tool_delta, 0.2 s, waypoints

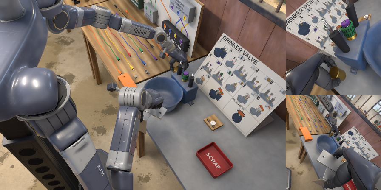R 13 745 531, 0 100 0, 52 0 85, 83, tips 14 -2 125, 24 96 126, 6 96 126, -10 43 56, -22 42 51. L 187 925 932, 0 100 0, -99 0 16, 34, tips 17 -20 124, 24 -69 125, 7 -69 125, -10 -43 56, -22 -41 51. Base. Camera 978, 0 78 63, 100 1 0

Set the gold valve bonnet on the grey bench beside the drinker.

R500500499500500500485t502538498i499479501m500481499r500500500l501499500 L500501500500500500486t500497499i500501499m500501500r500500500l500500500 B500500500
